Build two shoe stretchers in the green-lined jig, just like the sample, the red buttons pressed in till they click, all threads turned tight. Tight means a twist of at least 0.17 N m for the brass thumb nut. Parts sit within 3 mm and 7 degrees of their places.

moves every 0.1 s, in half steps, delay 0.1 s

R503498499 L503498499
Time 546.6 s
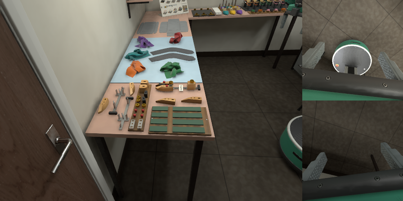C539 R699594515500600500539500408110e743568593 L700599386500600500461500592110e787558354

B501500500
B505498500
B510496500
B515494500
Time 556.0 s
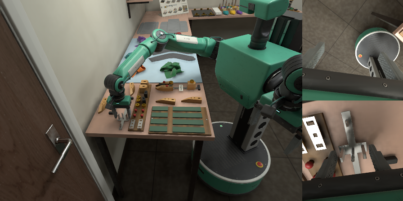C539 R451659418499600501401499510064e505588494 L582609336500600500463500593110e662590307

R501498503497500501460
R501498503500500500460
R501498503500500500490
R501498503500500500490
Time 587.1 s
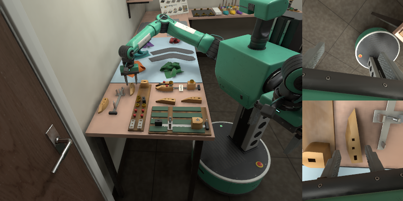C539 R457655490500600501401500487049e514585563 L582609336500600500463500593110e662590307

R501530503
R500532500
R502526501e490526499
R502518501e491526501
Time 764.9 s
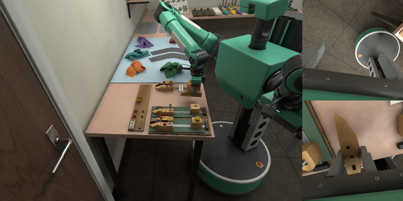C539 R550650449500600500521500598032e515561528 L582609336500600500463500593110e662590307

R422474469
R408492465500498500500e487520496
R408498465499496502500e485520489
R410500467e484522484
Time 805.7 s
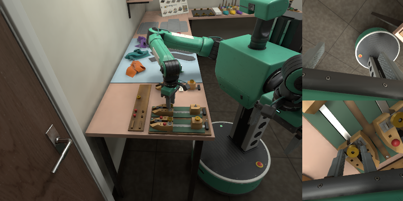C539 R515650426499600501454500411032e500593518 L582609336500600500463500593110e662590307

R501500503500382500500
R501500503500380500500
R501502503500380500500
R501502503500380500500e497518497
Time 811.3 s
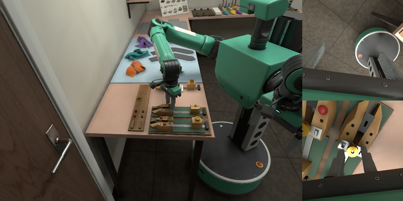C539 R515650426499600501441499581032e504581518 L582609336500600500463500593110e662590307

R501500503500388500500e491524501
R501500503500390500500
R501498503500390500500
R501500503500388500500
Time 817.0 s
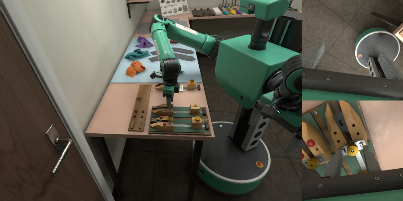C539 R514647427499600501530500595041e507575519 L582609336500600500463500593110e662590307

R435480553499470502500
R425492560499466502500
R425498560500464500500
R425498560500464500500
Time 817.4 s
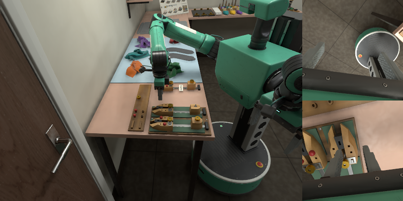C539 R500642437499600500509500600041e507577530 L582609336500600500463500593110e662590307

R426500561500464500500
R427500559500466500500
R428504557499466502500e502520534
R435514553499468502500e500520527
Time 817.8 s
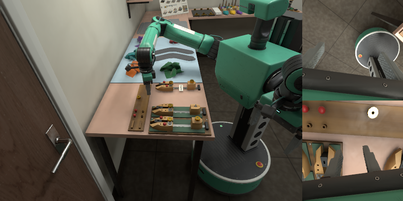C539 R484642450500600500483500598041e506583541 L582609336500600500463500593110e662590307

R446526546500474500500
R460540534500480500500
R474548521499488502500
R488540511501494503500
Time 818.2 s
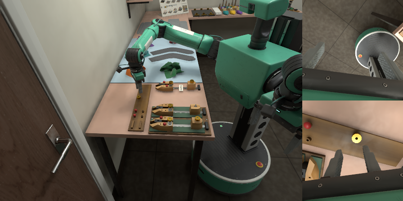C539 R472648460500600500463500593041e506588547 L582609336500600500463500593110e662590307

R496530505
R501514503
R501504503
hold
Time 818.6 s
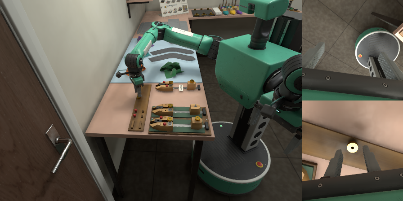C539 R470655461499600501460499592041e505592548 L582609336500600500463500593110e662590307

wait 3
R502498501
hold
R502498501
hold
hold
R502506501498498499500
R502514501
R501520503
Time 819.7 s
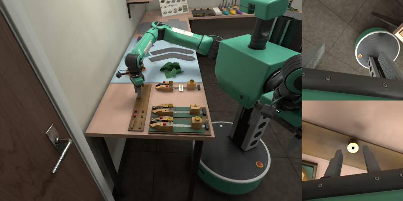C539 R470656461500600500460500592041e505592548 L582609336500600500463500593110e662590307

R501520503
R501516503
R502512501
R502506501
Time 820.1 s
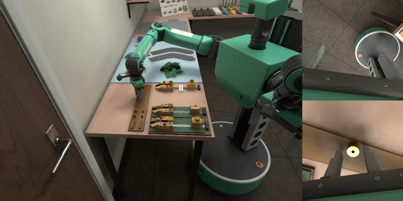C539 R470660461500600500460500591041e505594548 L582609336500600500463500593110e662590307

hold
R501498503500500500460
hold
hold
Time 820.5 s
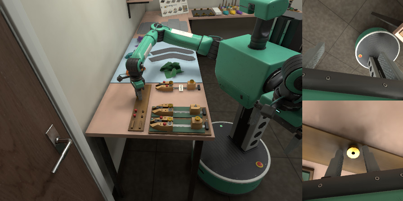C539 R470661461500600500460500591028e505595548 L582609336500600500463500593110e662590307

hold
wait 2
R502488501
R502474501
R504456501500496500500
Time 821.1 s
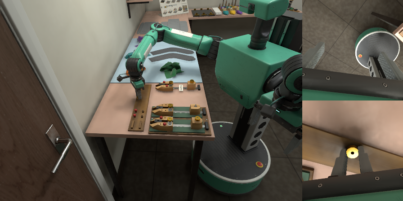C539 R470660461500600500460500592022e505594548 L582609336500600500463500593110e662590307

R509442499500488500500e506474495
R521430492500466500500e508468494
R534430485500444500500
R543446482500432500500
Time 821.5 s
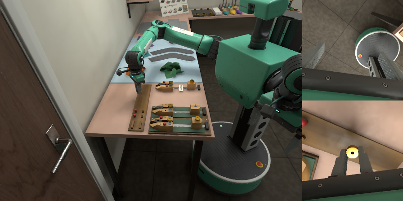C539 R472649460500600500449500586022e506589548 L582609336500600500463500593110e662590307

R546468481500428500500
R546484481500426500500
R546492479500426500500e495500488
R546496479500424500500e495500488
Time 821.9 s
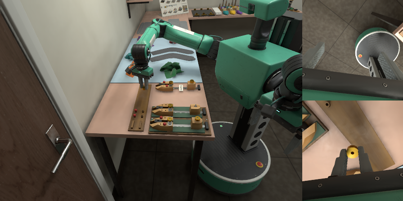C539 R481641455500600500412500547022e506587546 L582609336500600500463500593110e662590307

R546498479500424500500e495504488
R546498481500426500500e494506486
R546498481498426499500e494506486
R546498481498426499500
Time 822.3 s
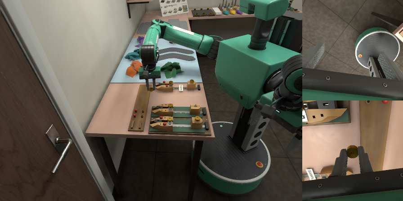C539 R491640450499600501400499492022e505587543 L582609336500600500463500593110e662590307

R546500481500426500500
R546498479500426500500
R546498479500424500500
R546498481499424502500e494504479
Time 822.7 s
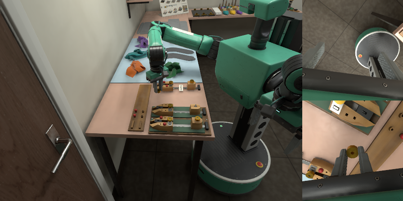C539 R501640445500600500420500440022e504589539 L582609336500600500463500593110e662590307

R546498481499426502500e495500475
R548496481500426500500
R548498481501426498500
R546498481500426500500
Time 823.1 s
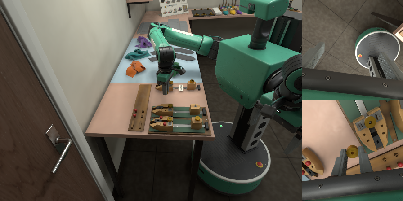C539 R511640440499600500465500406022e503590534 L582609336500600500463500593110e662590307

R546500481500426500500
R546498481500426500500e496504467
R546498479500424500500e496502465
R546498479500426500500
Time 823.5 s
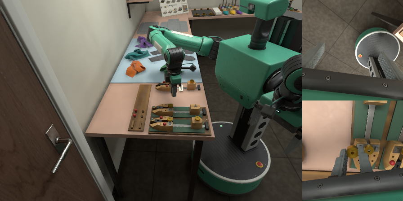C539 R521640436499600500521501402022e501591527 L582609336500600500463500593110e662590307

R546498481500426500500
R544498480500426500500
R543498482500426500500
R543498482500428500500e499504462
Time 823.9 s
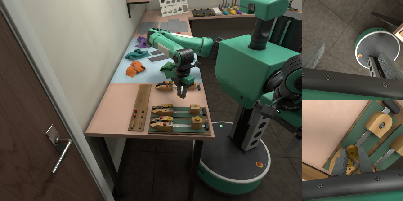C539 R531640431499600501570501429022e500593519 L582609336500600500463500593110e662590307

R543500482500432500500
R541500483500436500500
R538502485500440500500
R534506485500444500500
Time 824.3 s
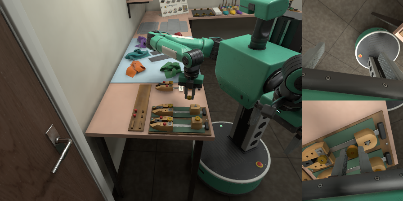C539 R540641426499600501596501473022e500595510 L582609336500600500463500593110e662590307

R531508487499450502500
R524512491497462501500
R516514497498476499500
R508510500500488500500
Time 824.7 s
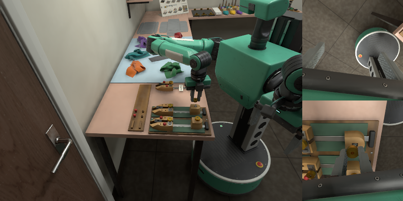C539 R547643423498600500599502510022e500598503 L582609336500600500463500593110e662590307

hold
R501498503500500500500
hold
hold
hold
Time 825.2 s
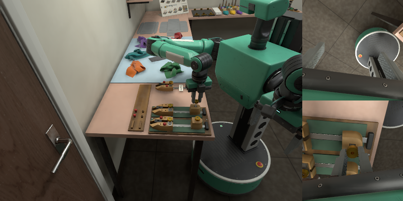C539 R548644423499600500599501516022e500599503 L582609336500600500463500593110e662590307

R502504501
R502508501
R502510501
R501510503
R501510503
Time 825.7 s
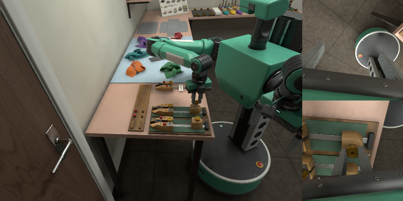C539 R548646422499600500599501516022e500600502 L582609336500600500463500593110e662590307

R501508503
R501508503
R501508503
R501506503e500500500
